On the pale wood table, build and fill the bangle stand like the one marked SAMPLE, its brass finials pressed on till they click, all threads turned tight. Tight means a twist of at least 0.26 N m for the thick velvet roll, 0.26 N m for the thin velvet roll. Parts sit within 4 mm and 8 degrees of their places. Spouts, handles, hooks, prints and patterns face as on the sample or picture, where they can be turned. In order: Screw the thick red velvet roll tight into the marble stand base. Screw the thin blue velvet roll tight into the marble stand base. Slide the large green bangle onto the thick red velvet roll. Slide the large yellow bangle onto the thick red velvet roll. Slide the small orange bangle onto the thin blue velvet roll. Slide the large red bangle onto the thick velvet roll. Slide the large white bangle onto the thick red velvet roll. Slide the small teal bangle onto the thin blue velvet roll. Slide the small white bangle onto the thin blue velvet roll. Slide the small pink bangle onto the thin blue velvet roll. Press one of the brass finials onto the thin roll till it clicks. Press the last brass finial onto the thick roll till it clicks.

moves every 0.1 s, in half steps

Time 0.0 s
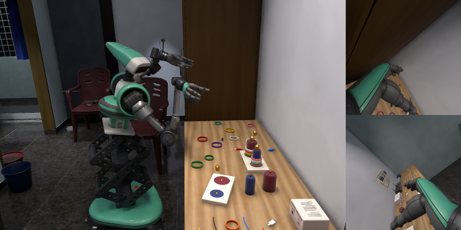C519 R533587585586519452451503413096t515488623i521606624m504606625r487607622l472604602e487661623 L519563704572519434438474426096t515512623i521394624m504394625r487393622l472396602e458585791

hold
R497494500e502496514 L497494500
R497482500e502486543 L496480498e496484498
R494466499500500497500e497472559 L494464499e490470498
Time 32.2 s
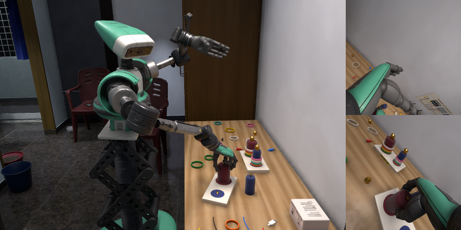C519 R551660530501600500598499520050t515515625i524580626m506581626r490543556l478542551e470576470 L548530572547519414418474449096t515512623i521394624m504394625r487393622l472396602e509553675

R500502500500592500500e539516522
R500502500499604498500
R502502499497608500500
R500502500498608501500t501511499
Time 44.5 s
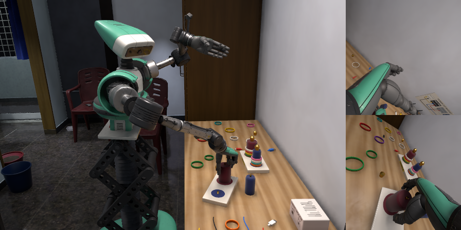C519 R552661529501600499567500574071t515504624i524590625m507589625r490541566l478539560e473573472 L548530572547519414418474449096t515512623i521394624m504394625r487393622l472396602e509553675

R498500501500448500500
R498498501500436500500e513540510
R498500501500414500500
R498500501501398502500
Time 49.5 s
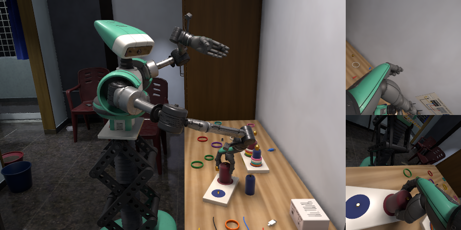C519 R553662530501600500445500583049t515515624i524578625m506578625r490543556l478542551e495585490 L548530573547519414418474450096t515512623i521394624m504394625r487393622l472396602e509553676

R500512497500552500500
R500512497500562500500e458494456
R500512497500558500500e460492461
R500512497501546502500e468496472
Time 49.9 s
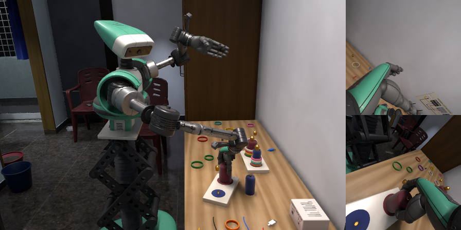C519 R553661530502600500481500598049t515514624i525578625m506578625r490543556l478542551e488584482 L548530572547519414418474450096t515512623i521394624m504394625r487393622l472396602e509553676

R500512497501528502500
hold
hold
R500512497500518500500
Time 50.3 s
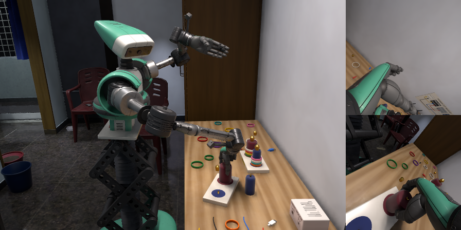C519 R553661530501600500493500600049t515514624i525578625m506578625r490543556l478542551e485583480 L548530573547519414418474449096t515512623i521394624m504394625r487393622l472396602e509553675

R499512496500538500500
R499512496500554500500
R499512496500560500500
R499512496501556502500e469486479
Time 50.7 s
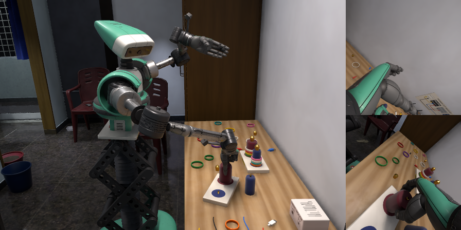C519 R553661530502600500526500596049t515515624i525578625m506578625r490543556l478542551e479582475 L548530573547519414418474450096t515512623i521394624m504394625r487393622l472396602e509553675

R499512496501546502500
R497512497500528500500
hold
hold
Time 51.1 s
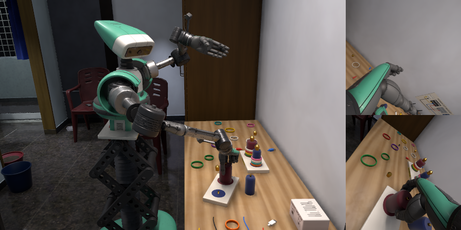C519 R553661530502600500546499589049t515515624i525578625m506578625r490543556l478542551e475579473 L548530573547519414418474450096t515512623i521394624m504394625r487393622l472396602e509553675

hold
R499512496501518502500
R499512496501536502500
R499512496500548500500
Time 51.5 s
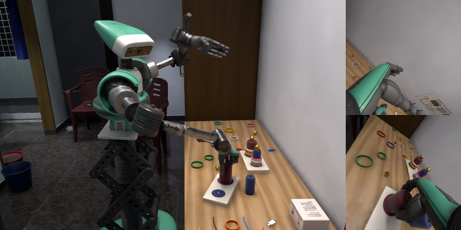C519 R553661529502600500557499582049t515515624i525578625m506578625r490543556l478542551e474579472 L548530573547519414418474450096t515512623i521394624m504394625r487393622l472396602e509553675

R497512497500554500500t502524495i497487498
R497512497501554502500
R497512497501548502500e488508495
R497512497501534502500e493514498
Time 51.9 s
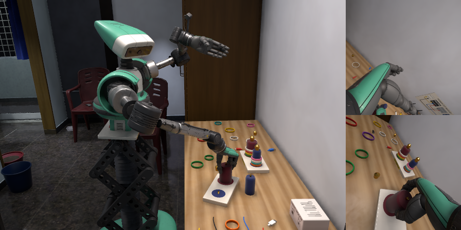C519 R553661530502600500582499557049t515514624i524578625m506578625r490543556l478542551e472577471 L548530573547519414418474450096t515512623i521394624m504394625r487393622l472396602e509553675

Re496506498
R497512497500506500500
hold
hold
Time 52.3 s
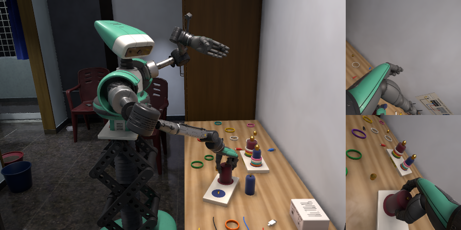C519 R553661530502600500587498550049t515515624i524578625m506578625r490543556l478542551e471577471 L548530572547519414418474449096t515512623i521394624m504394625r487393622l472396602e509553675

R497512497498502501500
R497512497500518503500
R497512497500536503500
R496512498501552502500
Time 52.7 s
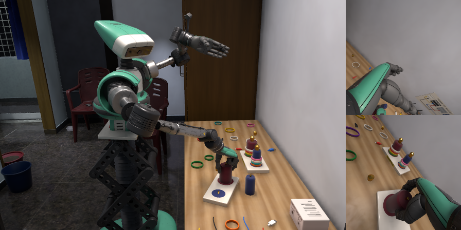C519 R553661530501600500592499539049t515515624i524578625m506578625r490543556l478542551e471578471 L548530572547519414418474449096t515512623i521394624m504394625r487393622l472396602e509553675

R497512497500560500500
R497512497500558500500t502523496i498488498
R497512497500548500500
R497512497500528500500
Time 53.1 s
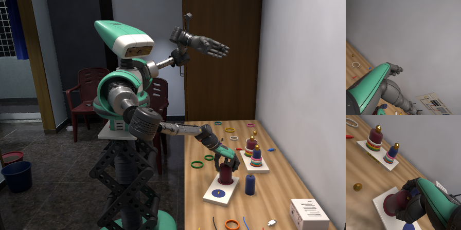C519 R553661529502600500600498501049t515515624i523578625m506578625r490543556l478542551e472582472 L548530573547519414418474449096t515512623i521394624m504394625r487393622l472396602e509553675

hold
hold
R497512497500518503500
R497512497500538503500e520508512
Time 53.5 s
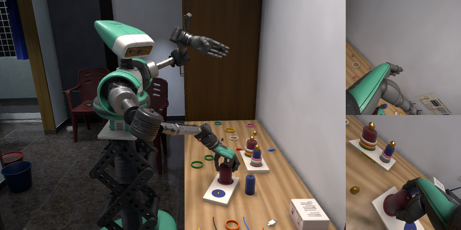C519 R553661529502600500600498493049t515514624i523578625m506578625r490543556l478542551e473583472 L548530572547519414418474449096t515512623i521394624m504394625r487393622l472396602e509553675

R496512498498554501500e532510520
R496512498500562500500e536516525
R496512498500558500500e536520527
R496512498498546501500e529516523
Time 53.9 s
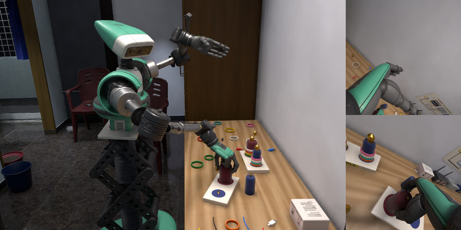C519 R553661529502600500589498455049t515515624i523578625m506578625r490543556l478542551e480585477 L548530573547519414418474449096t515512623i521394624m504394625r487393622l472396602e509553675

R496512498500528503500e521508516
Rt500523496
hold
hold
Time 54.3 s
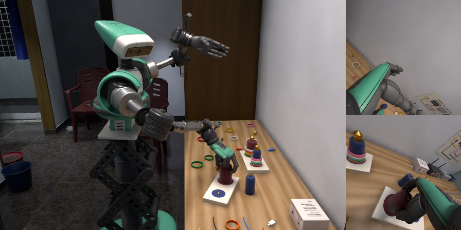C519 R553661529502600500583499444049t515515624i523578625m506578625r490543556l478542551e482585479 L548530573547519414418474449096t515512623i521394624m504394625r487393622l472396602e509553675

R496512498498518501500
R496512498498536501500
R496512498501552502500
R496512498501560502500
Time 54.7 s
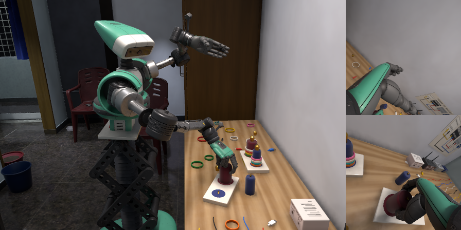C519 R554662529502600500569499427049t514514624i523578625m506578625r490543556l478542551e486588482 L548530573547519414418474449096t515512623i521394624m504394625r487393622l472396602e509553675

R494512499498558501500
R494512499498548501500e528514534
R494512499500528503500
hold
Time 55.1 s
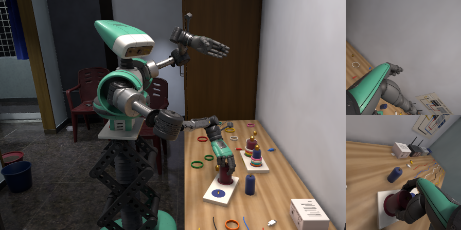C519 R553662529502600500542499409049t514514624i523578625m506578625r490543556l478542551e491590488 L548530572547519414418474450096t515512623i521394624m504394625r487393622l472396602e509553675

hold
Rt501524496
R496512498498504501500
R497512500500518500500
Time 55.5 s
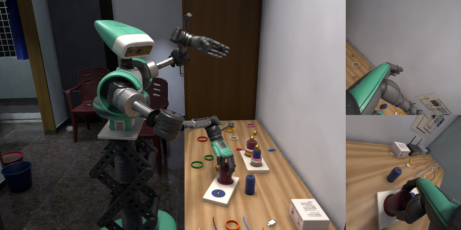C519 R553662529502600500539499408049t514514624i523578625m506578625r490543556l478542551e492590488 L548530572547519414418474449096t515512623i521394624m504394625r487393622l472396602e509553676

R496512501501536502500m501488498
R496512501501552502500t502525496
R496512501500560503500i498487499
R497512503500556503500
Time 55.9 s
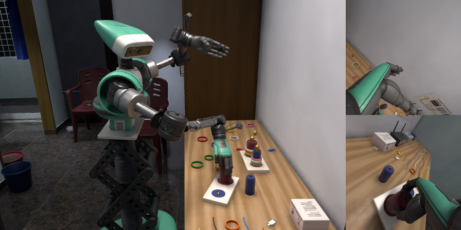C519 R553662529502600500503500400049t514515624i524578625m507579625r490543556l478542551e495594494 L548530572547519414418474449096t515512623i521394624m504394625r487393622l472396602e509553675

R495512504500546503500e517514530
R495512504501528502500
Rt502523496i498487498
hold
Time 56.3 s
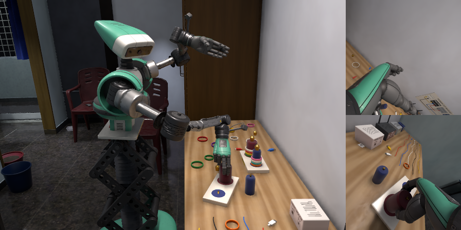C519 R553662530502600500486500401049t514515624i524578626m507579625r490543556l478542551e497595498 L548530572547519414418474449096t515512623i521394624m504394625r487393622l472396602e509553675

Rt502522496
Rt502516498i499491499m500491498
R498506501t501506500i499497500m500497500
R498500501t500499500i500501500m500501500
R498500501i500501500m500501500
Rt500499500i500502500m500502500
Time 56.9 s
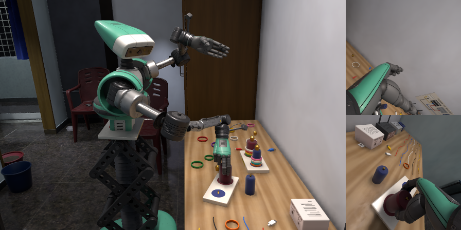C519 R553661530501600500486500401053t514513624i524580626m507580626r490543556l478542551e497595498 L548530572547519414418474449096t515512623i521394624m504394625r487393622l472396602e509553675

Rt500498500i500502500m500502500
R498500501500496500500t500495500i499506500m500505500r500499501l500499501
R498498501500474500500t500491500i499509500m500509500r500499502
R500498500500448500500i500507500m500507500r500498506l501498505
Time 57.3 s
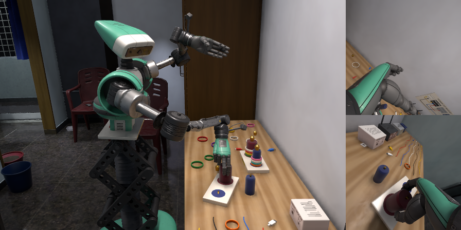C519 R553662530501600500494500400063t514508624i523586626m507586626r490542557l478541552e497594496 L548530572547519414418474449096t515512623i521394624m504394625r487393622l472396602e509553675

R500498497500422500500t501496500r500499504l501499504e473476455
R499500498500406500500r500497504
R499500498499400498500r500498504l501499503e454468439
R499500498499400498500
